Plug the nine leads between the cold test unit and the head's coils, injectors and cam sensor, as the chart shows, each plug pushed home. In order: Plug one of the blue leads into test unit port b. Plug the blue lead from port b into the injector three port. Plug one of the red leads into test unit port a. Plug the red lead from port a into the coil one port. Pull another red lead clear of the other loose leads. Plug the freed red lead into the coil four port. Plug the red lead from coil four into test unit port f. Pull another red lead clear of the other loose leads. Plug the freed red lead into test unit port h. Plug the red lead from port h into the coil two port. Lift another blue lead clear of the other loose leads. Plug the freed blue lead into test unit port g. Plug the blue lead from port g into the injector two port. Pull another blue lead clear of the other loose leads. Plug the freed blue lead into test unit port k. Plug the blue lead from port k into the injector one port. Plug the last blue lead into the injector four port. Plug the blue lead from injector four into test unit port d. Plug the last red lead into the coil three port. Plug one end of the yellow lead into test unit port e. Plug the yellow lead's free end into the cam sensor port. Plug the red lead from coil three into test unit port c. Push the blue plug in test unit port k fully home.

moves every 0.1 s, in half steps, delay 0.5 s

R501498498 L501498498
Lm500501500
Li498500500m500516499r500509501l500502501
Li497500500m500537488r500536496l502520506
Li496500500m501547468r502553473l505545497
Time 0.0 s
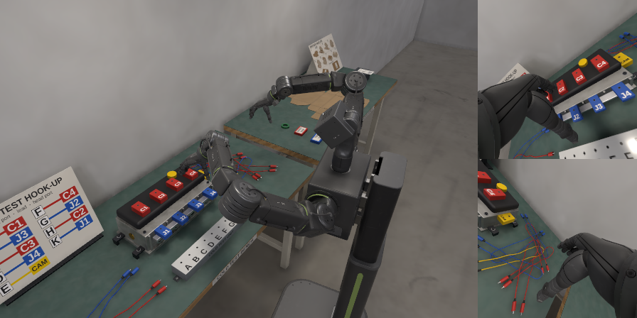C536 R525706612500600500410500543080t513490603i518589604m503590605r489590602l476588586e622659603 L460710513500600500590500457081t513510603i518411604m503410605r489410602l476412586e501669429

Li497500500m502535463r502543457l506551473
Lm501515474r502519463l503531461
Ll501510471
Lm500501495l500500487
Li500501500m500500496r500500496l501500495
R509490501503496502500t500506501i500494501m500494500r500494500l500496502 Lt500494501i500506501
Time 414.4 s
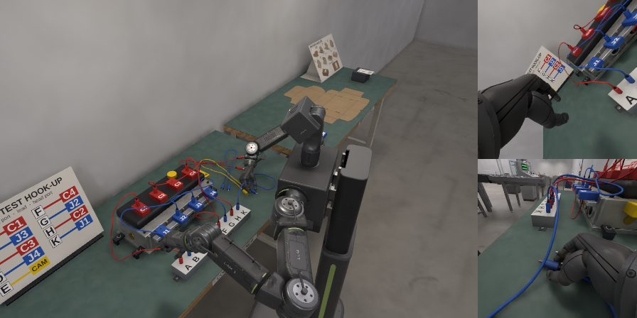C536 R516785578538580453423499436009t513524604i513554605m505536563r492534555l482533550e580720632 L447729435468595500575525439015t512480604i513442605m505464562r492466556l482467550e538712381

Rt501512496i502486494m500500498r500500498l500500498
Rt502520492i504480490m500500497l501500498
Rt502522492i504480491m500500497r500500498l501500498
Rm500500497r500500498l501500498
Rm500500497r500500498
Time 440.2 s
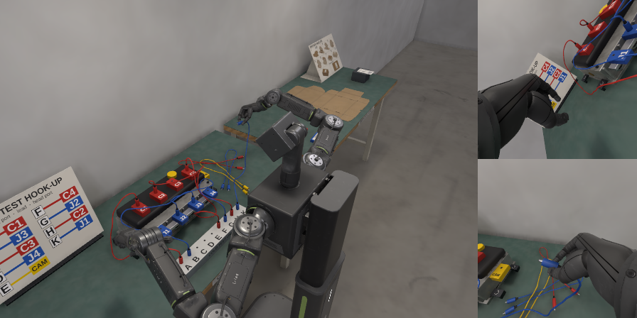C536 R503715622456579457430500571003t513528604i513549605m506538553r491535547l482535543e602705592 L412729438469595508558525422015t512480604i513442605m505464562r492466556l482467550e486713363

R518428459512486500500
R512428454513486501500
R511428452513486501500e490474501
R506430449513484501500
R502430447513484501500
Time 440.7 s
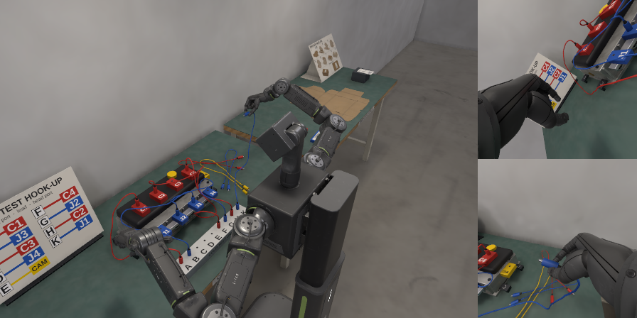C536 R511700618458581459426496567003t513528604i513549605m506538553r491535547l482535543e604704590 L412729438469595508558525422015t512480604i513442605m505464562r492466556l482467550e486713363

R501434446515482502500
R498434447515482502500
R496436446516482501500e481462500
R493438444516482501500e483456497
R491440443518482502500e488452493
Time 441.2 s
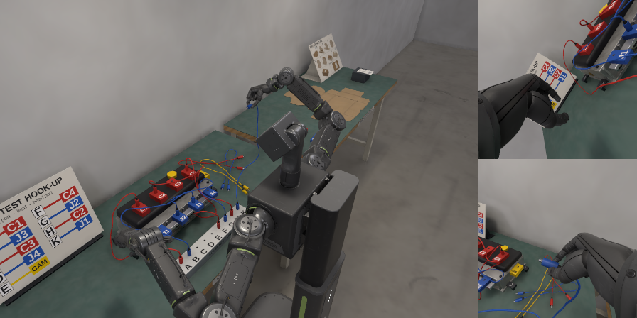C536 R513685608462585463419489557003t513528604i513549605m506538553r491535547l482535543e602699591 L412729438469595508558525422015t512480604i513442605m505464562r492466556l482467550e486713363

R489438439517482503500e486450492
R483430426523478505500e478442491
R473422408527472505500e464434489
R463420392532468506500e456430487
R456426385534464507500e451428484
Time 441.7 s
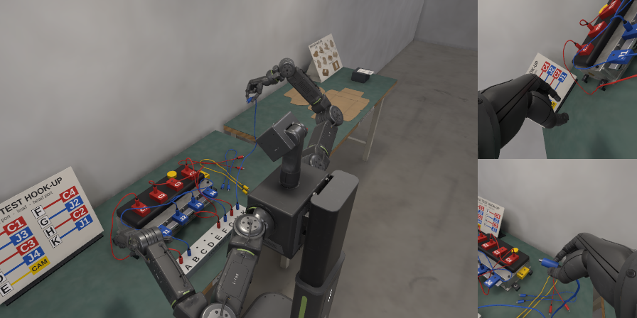C536 R511673598466588468413483546003t513528604i513549605m506538553r491535547l482535543e599693591 L412729438469595508558525422015t512480604i513442605m505464562r492466556l482467550e486713363

R450438384534464507500
R444450385534464507500
R439462386534466509500t501520492r500501500
R434474386534466509500e441444477
R430484388534466509500e440448475
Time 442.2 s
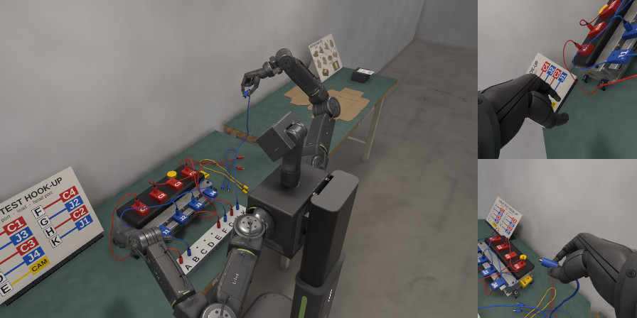C536 R506659582468592478407474526003t513528604i513549605m506538553r491535547l482535543e593681589 L412729438469595508558525422015t512480604i513442605m505464562r492466556l482467550e486713363

R428494389534466509500e437452473
R426502392533466511500e434458473
R423508396533466511500e431462471
R422514398535466512500e427466469
R421518396534466514500e424468467
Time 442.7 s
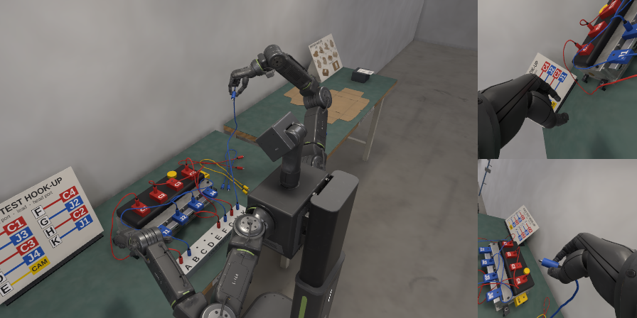C536 R493650559467594494406467495003t513528604i513549605m506538553r491536547l482535543e581668585 L412729438469595508558525422015t512480604i513442605m505464562r492466556l482467550e486713363

R421522396534468514500e422472463
R418526397534468514500e419474459
R417530399535468515500e417478455
R415536398535468515500e413482451
R414542397534468517500e412488448
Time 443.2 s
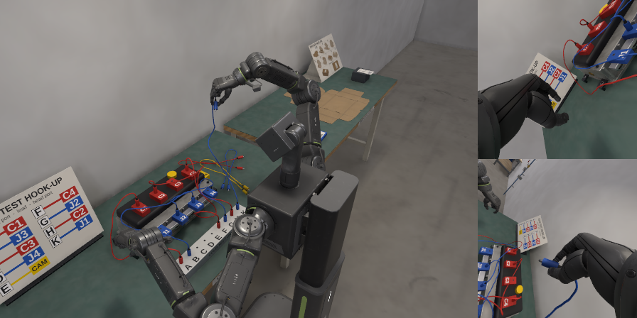C536 R474651536460591510414467462003t513528604i513549605m506538553r491536547l482535543e564657578 L412729438469595508558525422015t512480604i513442605m505464562r492466556l482467550e486713363

R414548399533468516500e414494444
R426548414528472515500
R439546431523478512500
R450544443519482512500
R457544452517484511500
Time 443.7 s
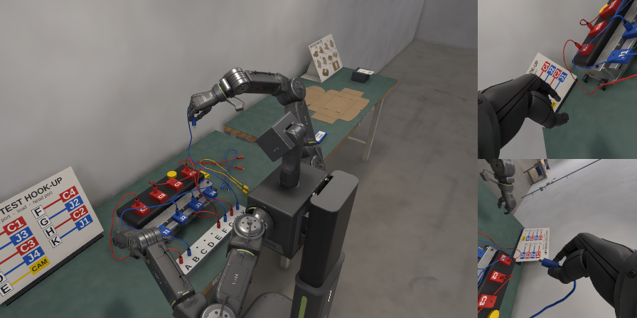C536 R458656517450584521426472438003t513528604i513549605m506538553r491536547l482535543e550652571 L412729438469595508558525422015t512480604i513442605m505464562r492466556l482467550e486713363

R459548456515484510500
R462556460515486510500e462508474
R464560463515486510500e465508473
R467564466515486510500
R473568471515486507500
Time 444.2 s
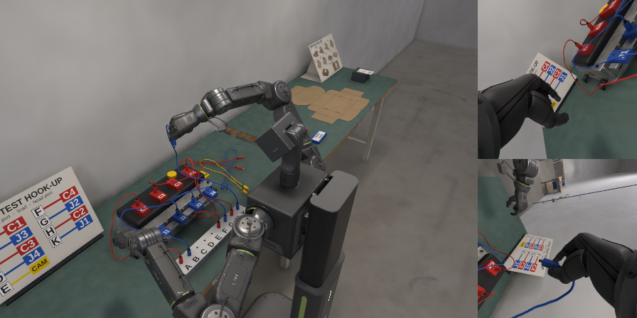C536 R443666501440575526441480422003t513528604i513549605m506538553r491536547l482535543e535652561 L412729438469595508558525422015t512480604i513442605m505464562r492466556l482467550e486713363

R476572478515488507500
R480576483514488508500
R482578484514488508500e473516490
R486580489512488507500e474518493
R490580494510490506500
